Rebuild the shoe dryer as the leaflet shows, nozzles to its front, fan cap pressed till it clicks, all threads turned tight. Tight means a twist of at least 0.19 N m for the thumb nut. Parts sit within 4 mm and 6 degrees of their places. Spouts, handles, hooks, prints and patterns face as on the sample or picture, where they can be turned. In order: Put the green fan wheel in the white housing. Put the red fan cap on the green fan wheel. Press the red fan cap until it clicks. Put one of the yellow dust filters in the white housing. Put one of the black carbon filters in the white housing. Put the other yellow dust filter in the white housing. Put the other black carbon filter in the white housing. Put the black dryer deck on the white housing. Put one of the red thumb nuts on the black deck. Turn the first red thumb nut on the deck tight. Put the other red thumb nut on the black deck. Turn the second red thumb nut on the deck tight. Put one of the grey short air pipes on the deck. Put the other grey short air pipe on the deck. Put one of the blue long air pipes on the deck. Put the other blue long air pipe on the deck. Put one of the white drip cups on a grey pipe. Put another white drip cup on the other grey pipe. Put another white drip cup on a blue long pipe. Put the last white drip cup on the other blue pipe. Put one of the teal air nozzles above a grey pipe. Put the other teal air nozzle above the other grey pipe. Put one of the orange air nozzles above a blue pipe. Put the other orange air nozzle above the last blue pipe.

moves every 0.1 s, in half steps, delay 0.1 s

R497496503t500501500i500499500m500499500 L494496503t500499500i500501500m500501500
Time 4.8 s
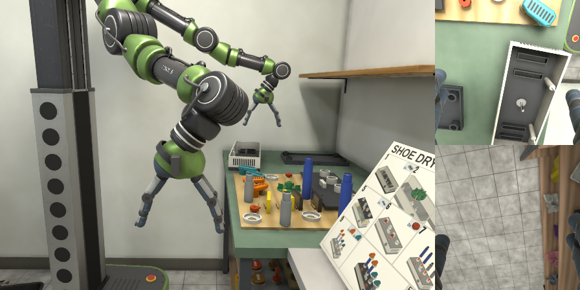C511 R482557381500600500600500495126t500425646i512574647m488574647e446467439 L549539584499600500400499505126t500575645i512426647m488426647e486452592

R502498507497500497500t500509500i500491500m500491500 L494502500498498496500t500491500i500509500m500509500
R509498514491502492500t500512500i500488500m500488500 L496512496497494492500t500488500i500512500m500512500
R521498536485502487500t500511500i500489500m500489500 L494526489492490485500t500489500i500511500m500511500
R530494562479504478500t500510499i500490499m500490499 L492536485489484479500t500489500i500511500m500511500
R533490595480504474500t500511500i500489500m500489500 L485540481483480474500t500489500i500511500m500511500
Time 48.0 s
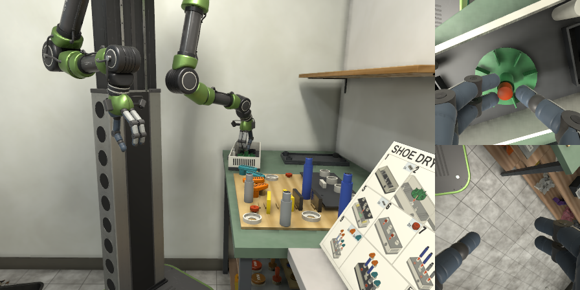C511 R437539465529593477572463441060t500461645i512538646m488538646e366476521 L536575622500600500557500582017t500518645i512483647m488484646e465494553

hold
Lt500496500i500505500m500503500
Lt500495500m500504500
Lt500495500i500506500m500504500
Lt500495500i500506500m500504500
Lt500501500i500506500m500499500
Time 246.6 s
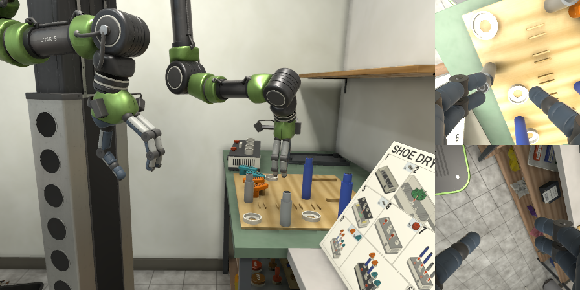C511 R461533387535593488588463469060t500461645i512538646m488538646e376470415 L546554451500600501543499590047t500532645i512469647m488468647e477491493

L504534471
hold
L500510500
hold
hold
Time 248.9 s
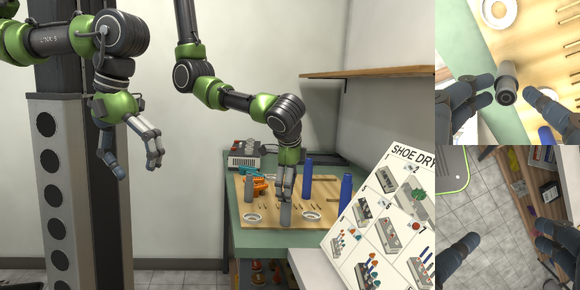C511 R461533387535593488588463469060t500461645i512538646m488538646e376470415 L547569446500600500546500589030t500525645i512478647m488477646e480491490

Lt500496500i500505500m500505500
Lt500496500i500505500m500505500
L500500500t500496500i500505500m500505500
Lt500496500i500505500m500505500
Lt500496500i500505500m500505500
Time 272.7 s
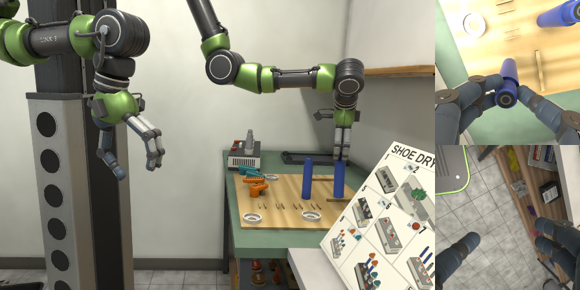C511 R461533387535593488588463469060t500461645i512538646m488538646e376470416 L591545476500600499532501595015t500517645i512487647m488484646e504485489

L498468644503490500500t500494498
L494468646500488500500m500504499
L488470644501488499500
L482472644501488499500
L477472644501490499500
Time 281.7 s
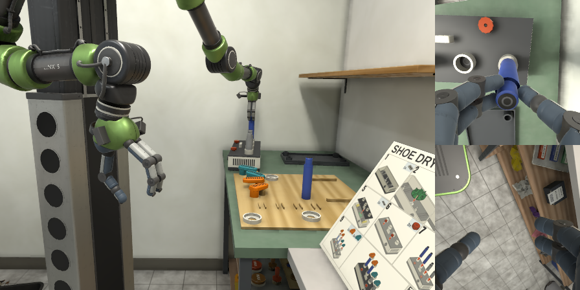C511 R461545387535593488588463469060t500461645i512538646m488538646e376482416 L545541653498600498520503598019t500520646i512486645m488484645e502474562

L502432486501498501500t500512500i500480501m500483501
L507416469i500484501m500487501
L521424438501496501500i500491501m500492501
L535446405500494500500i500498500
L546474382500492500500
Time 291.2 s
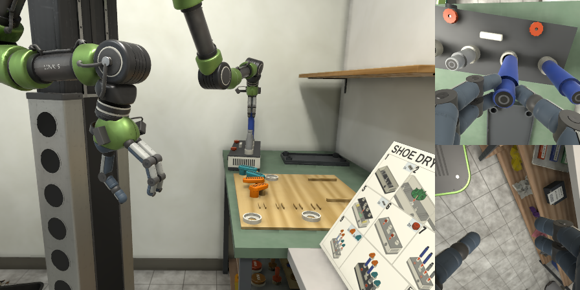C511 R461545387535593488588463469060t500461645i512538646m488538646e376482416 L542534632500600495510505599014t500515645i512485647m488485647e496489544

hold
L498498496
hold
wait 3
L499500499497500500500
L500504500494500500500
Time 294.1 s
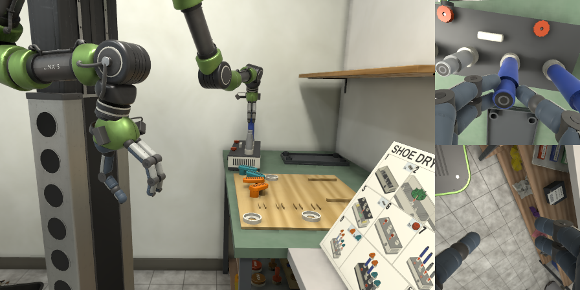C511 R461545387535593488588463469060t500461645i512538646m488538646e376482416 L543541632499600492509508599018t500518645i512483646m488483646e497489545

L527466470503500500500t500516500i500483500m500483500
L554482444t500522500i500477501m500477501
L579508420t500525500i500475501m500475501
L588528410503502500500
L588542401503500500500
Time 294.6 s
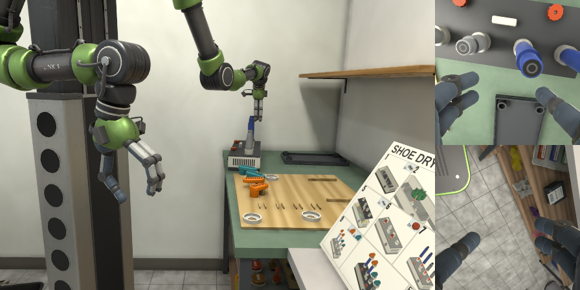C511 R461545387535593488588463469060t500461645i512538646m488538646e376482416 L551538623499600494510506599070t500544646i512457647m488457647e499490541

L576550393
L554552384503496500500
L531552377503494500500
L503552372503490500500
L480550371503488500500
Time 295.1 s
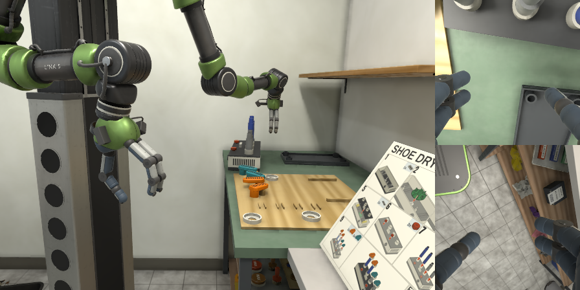C511 R461545387535593488588463469060t500461645i512538646m488538646e376482416 L564550598499600496507504600082t500550645i512451647m488451647e499496525

L466550371503488500500
L463552371501490499500
L466552371501492499500
L472554371503492500500
L477554371
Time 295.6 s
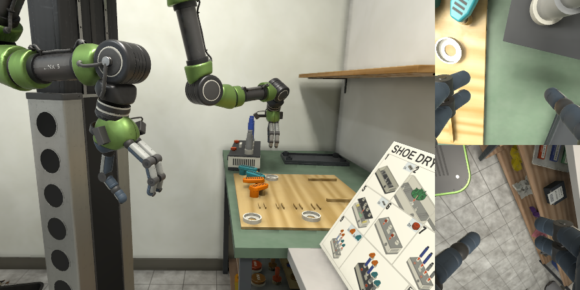C511 R461545387535593488588463469060t500461645i512538646m488538646e376482415 L559559574500600498500502600082t500550645i512451647m488451647e488502512

L484556372503496500500
L490560380
L491564394501500499500
L494562427
L495554461500502500500
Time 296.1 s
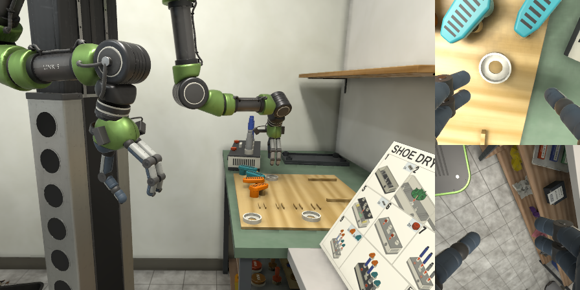C511 R461545387535593488588463469060t500461645i512538646m488538646e376482416 L556573548500600501498499600082t500550645i512451647m488451647e476504502

L498536485
hold
L500506500
hold
hold
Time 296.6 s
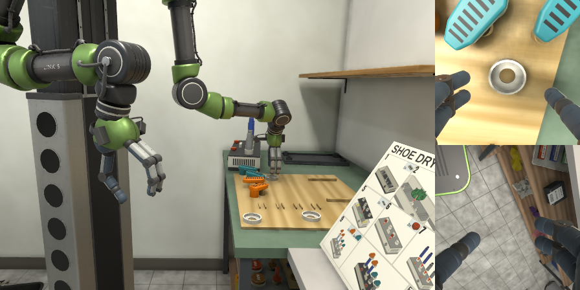C511 R461545387535593488588463469060t500461645i512538646m488538646e376482416 L556578546500600500499500600082t500550645i512451647m488451647e476504502

hold
hold
hold
L499500501
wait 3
L499514499t500496500i500504500m500503500
L499528499t500495500m500504500
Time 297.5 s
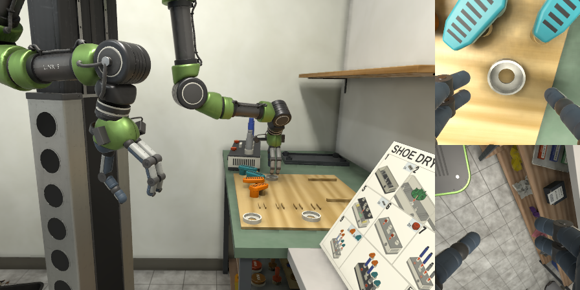C511 R461545387535593488588463469060t500461645i512538646m488538646e376482416 L556578546500600500499500600082t500550645i512451647m488451647e476504502

L499540499t500495500i500504500
L500542500t500495500i500504500m500504500
L499534501t500495500i500505500m500504500
L500522500t500495500m500505500
Lt500495500i500505500m500505500
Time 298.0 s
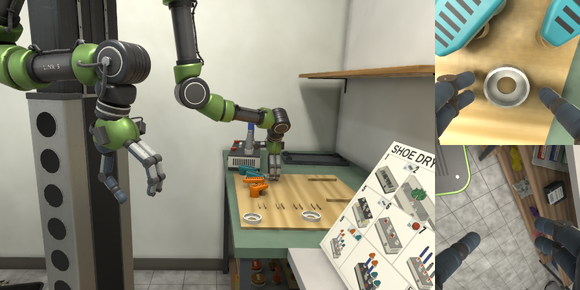C511 R461545387535593488588463469060t500461645i512538646m488538646e376482416 L556586546500600500499500600067t500542645i512458647m488457647e478504503

L499504499t500495500i500505500m500505500
Lt500495500i500505500m500505500
Lt500495500i500505500m500505500
Lt500495500i500505500m500505500
L500500500t500495500i500505500m500505500
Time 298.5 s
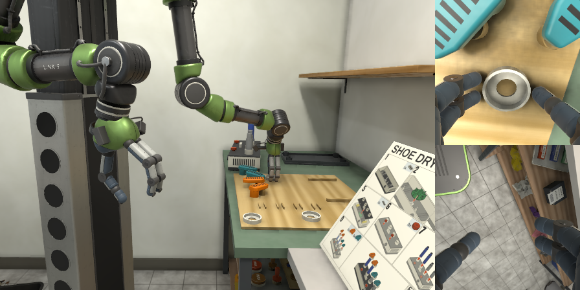C511 R461545387535593488588463469060t500461645i512538646m488538646e376482416 L556586546500600500499500600055t500536645i512464647m488464647e478504503

Lt500495500i500505500m500505500
L500500500t500495500i500506500m500506500
Lt500499500i500501500
Lt500499499i500502499m500502499
L499486501t500495499i500504499m500503499
L499466501t500491498i500507498m500506498
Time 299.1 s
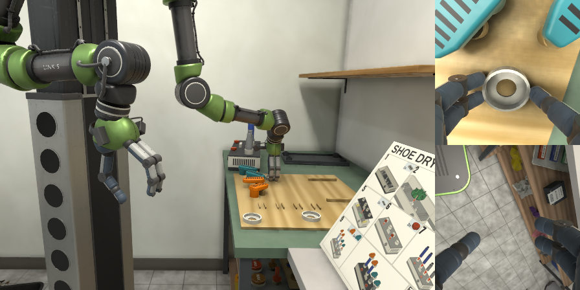C511 R461545387535593488588463469060t500461645i512538646m488538646e376482416 L556586546500600500499500600047t500532645i512468647m488468647e478504503

L499438516i500506499
L500416533
L500400554500498500500i500506499
L500394571
L501392582500498500500
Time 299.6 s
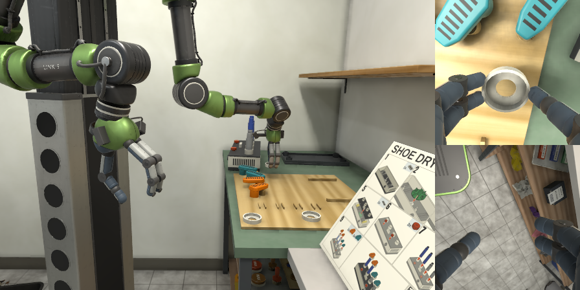C511 R461545387535593488588463469060t500461645i512538646m488538646e376482416 L556570554500600500498500600046t500531645i512468646m488468646e477504503

L498394588
L494398592
L489402595
L485406600
L478410602
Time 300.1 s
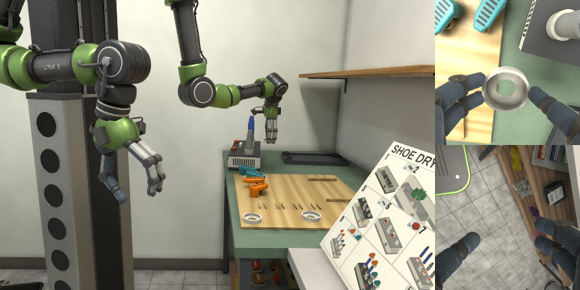C511 R461545387535593488588463469060t500461645i512538646m488538646e376482416 L555549573500600500498500600046t500531645i512468646m488468646e483503509

L468422606
L461434611
L450458614
L443478616
L438504609
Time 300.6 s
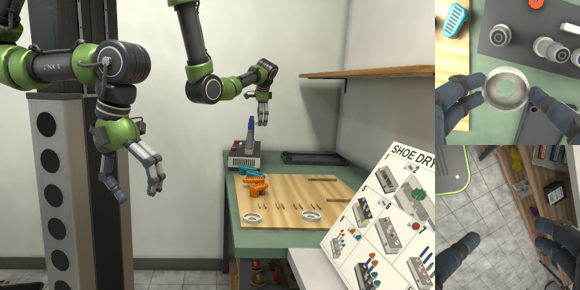C511 R461545387535593488588463469060t500461645i512538646m488538646e376482416 L547537596500600500498500600046t500531645i512468646m488468646e488500519

L443522595503502500500
L460538564
L477540534
L492530509
L497516500500500500500
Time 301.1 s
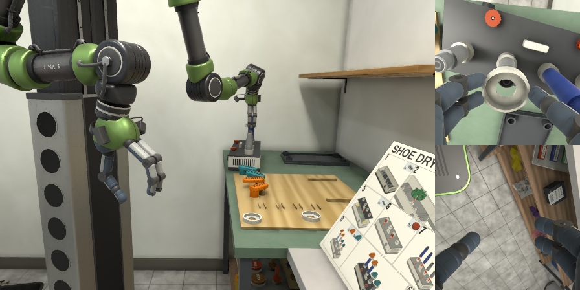C511 R461545387535593488588463469060t500461645i512538646m488538646e376482416 L539543609500600500499500600046t500531645i512468646m488468646e488499523

hold
hold
hold
L500502497501500501500
L500506497
L500508497500500503500
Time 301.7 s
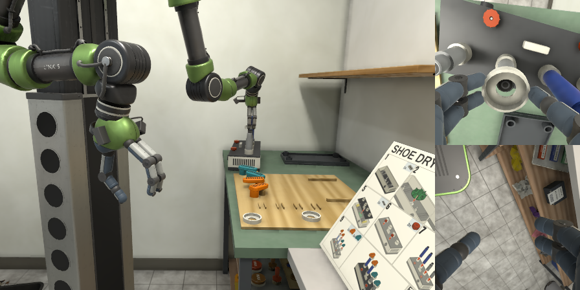C511 R461545387535593488588463469060t500461645i512538646m488538646e376482416 L539545609500600500499500600046t500531645i512468646m488468646e488499523

L500506497
L499506499
L499510499
L499518499
L499526499
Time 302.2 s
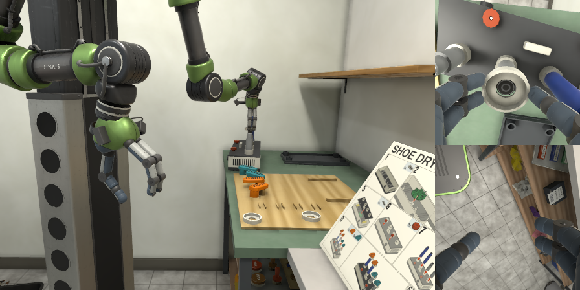C511 R461545387535593488588463469060t500461645i512538646m488538646e376482416 L539547609499600500499500600046t500531645i512468646m488468646e488499523

L499530499
L499530499
hold
L499510499
hold
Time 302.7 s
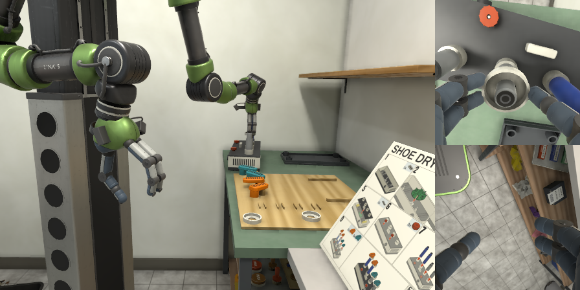C511 R461545387535593488588463469060t500461645i512538646m488538646e376482416 L539552609499600500499500600046t500531645i512468646m488468646e488499523

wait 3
L500498497t500496500i500503500m500503500
Lt500501500i500501500m500500501
Lt500502500i500498500m500498500
L499494499t500503500i500497500m500497500
L499478499t500503500i500496500m500496500
L499458499t500508500i500492500m500492500
L501426490t500516500i500485500m500485500
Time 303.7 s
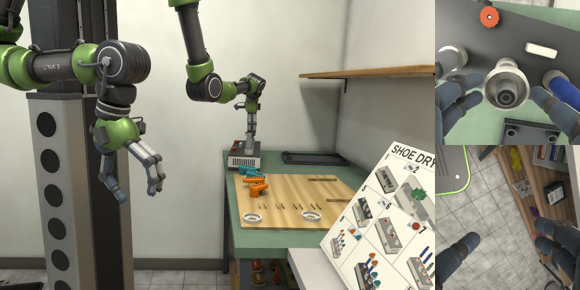C511 R461545387535593488588463469060t500461645i512538646m488538646e376482416 L539550609499600500499500600055t500536645i512464647m488463647e488499523

L505408474500498500500m500487500
L514418437500496500500
L522446398500492500500
L530482370500492500500
L532504358500492500500t500501500
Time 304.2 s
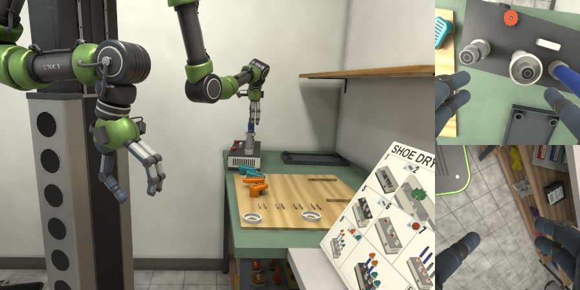C511 R461545387535593488588463469060t500461645i512538646m488538646e376482416 L543537596499600501495499600082t500550645i512451647m488451647e486501517

L532520358500494500500
L532528358
L531532360
L529534359499498499500
L528534360499500499500
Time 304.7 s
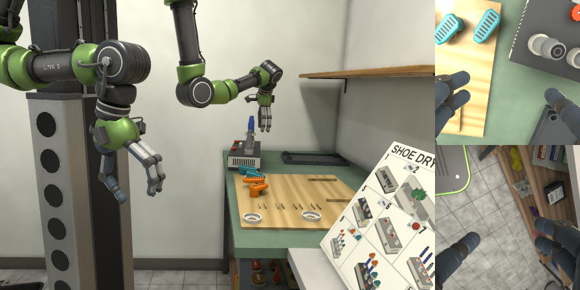C511 R461545387535593488588463469060t500461645i512538646m488538646e376482415 L549541569499600501493499600082t500550645i512451647m488451647e480503507

L529536359
L528536360497504500500
L528538360499506499500
L528538360499508499500
L525538360499508499500
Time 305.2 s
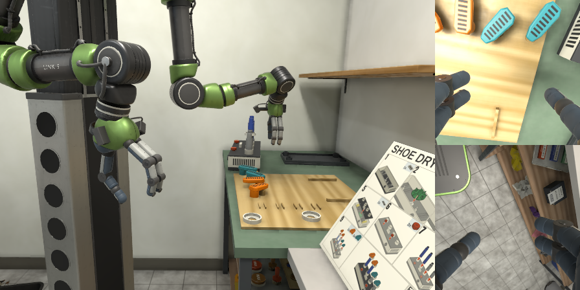C511 R461545387535593488588463469060t500461645i512538646m488538646e376482416 L555550538499600501495499600082t500550645i512451647m488451647e473504501

L525538360497508500500
L523538359497508500500
L523538359497508500500
L523538359499510499500
L523538359499508499500
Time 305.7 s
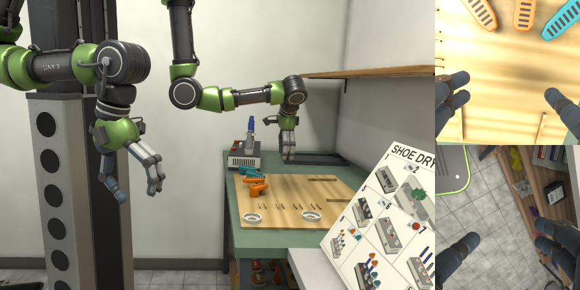C511 R461545387535593488588463469060t500461645i512538646m488538646e376482416 L560557511499600501500499600082t500550645i512451647m488451647e474504500

L522538357497508500500
L521538359497506500500
L521538359497506500500
L521538359
L519540360
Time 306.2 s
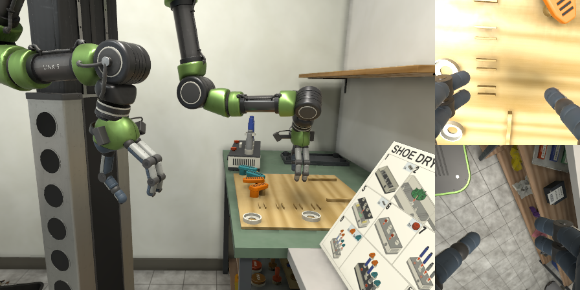C511 R461545387535593488588463469060t500461645i512538646m488538646e376482416 L565566479500600501505499600082t500550645i512451647m488451647e485502494

L517542366
L514546380
L510548415
L505546450
L502534480
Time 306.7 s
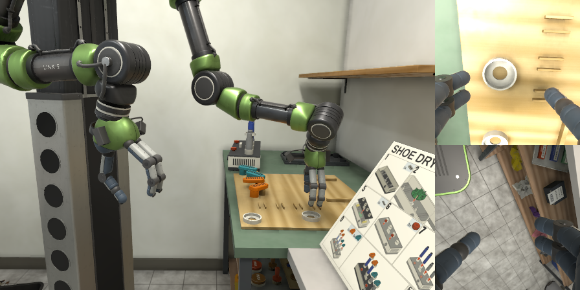C511 R461545386535593488588463469060t500461645i512538646m488538646e376482416 L568575458500600501506499600082t500550645i512451647m488451647e495499485

hold
L499504501499500499500
hold
hold
hold
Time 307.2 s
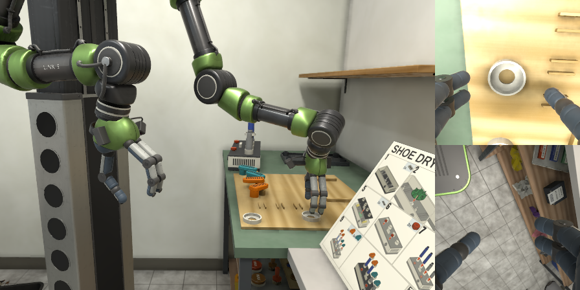C511 R461545387535593488588463469060t500461645i512538646m488538646e376482416 L568578456500600500506500600082t500550645i512451647m488451647e497498483

hold
L500514500t500495500i500504500m500504500
L500530500i500505500m500505500
L500542500t500495500
L499542501t500495500i500505500m500505500
L499532501t500495500i500505500m500505500
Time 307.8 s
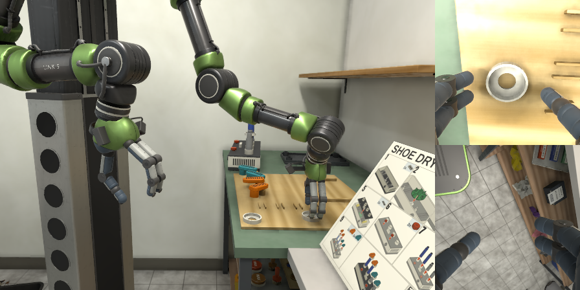C511 R461545387535593488588463469060t500461645i512538646m488538646e376482416 L568584456500600501506499600072t500545645i512456647m488456647e499497482

L499520501t500495500i500505500m500505500
L499510501t500495500i500505500m500505500
Lt500495500i500505500m500505500
Lt500495500i500505500m500505500
L499500501t500495500i500505500m500505500
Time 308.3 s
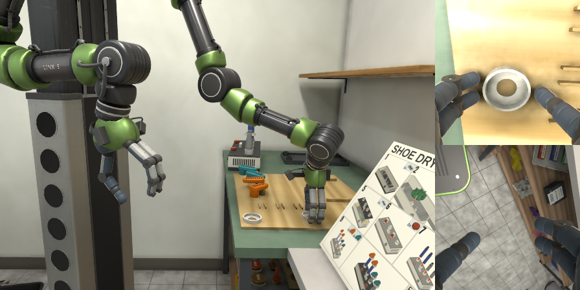C511 R461545387535593488588463469060t500461645i512538646m488538646e376482416 L568586456500600501506499600059t500538645i512462647m488462647e500497481

Lt500495500i500505500m500505500
Lt500495500i500505500m500505500
L500500500t500495500i500505500m500505500
Lt500498500i500505500m500505500
Lt500501500i500500499m500505500
L499498501t500497499i500502499m500502499
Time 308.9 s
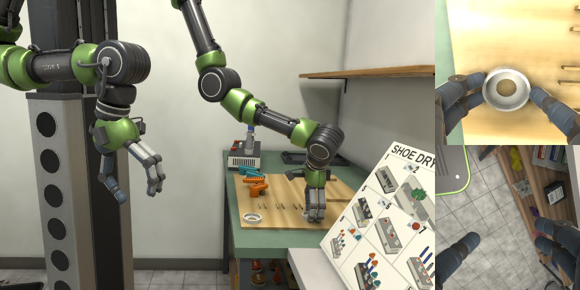C511 R461545387535593488588463469060t500461645i512538646m488538646e376482416 L569586456500600500506500600048t500533646i512468647m488468647e501497481

L499484501t500493499i500504499m500503499
L496466507t500490498i500506499m500505499
L490446534500502500500
L482436567500504500500i500507499m500506499
L473436600500506500500
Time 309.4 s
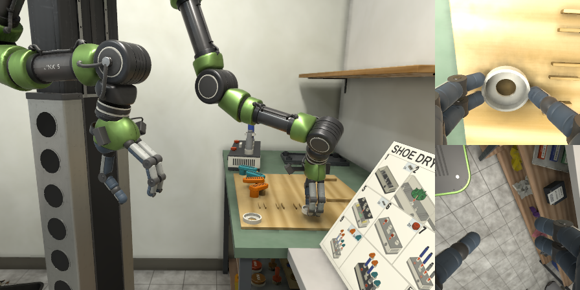C511 R462545386535593488588463469060t500461645i512538646m488538646e376482416 L568580461500600500506500600046t500531645i512468646m488468647e495499485

L466442620500506500500
L463450632
L465452636500504500500
L465452636
L466450635501500499500
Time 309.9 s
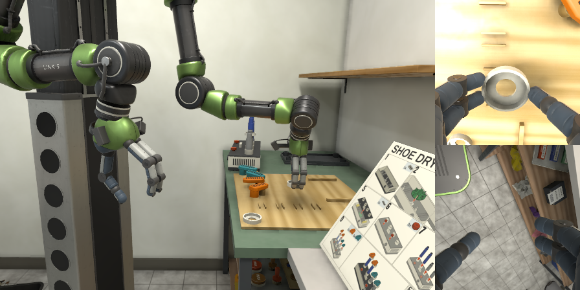C511 R461545387535593488588463469060t500461645i512538646m488538646e376482416 L561569487500600499510501600046t500531645i512468646m488468647e478503497

L465448633
L465444630503496500500
L466442629503494500500
L466438629
L467438627501494501500
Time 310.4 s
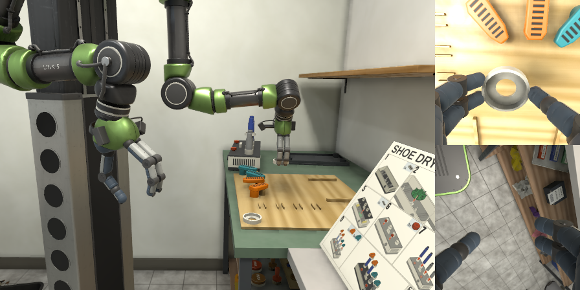C511 R461545387535593488588463469060t500461645i512538646m488538646e376482416 L554557514500600500507500600046t500531645i512468646m488468647e467504500

L466436629501494501500
L466440629501492501500
L466444632
L466452632501494499500
L466458635
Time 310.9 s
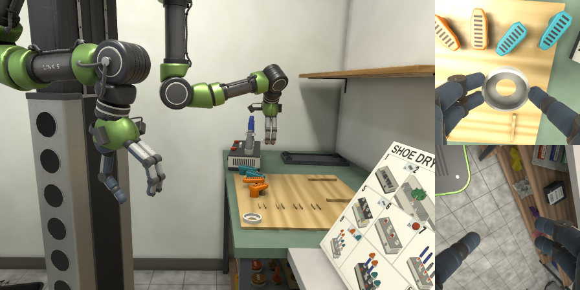C511 R461545387535593488588463469060t500461645i512538646m488538646e376482416 L547545541500600499503501600046t500531645i512468646m488468647e465504499

L467466637
L467472640
L465478642
L464486640501502501500
L465496636501506501500
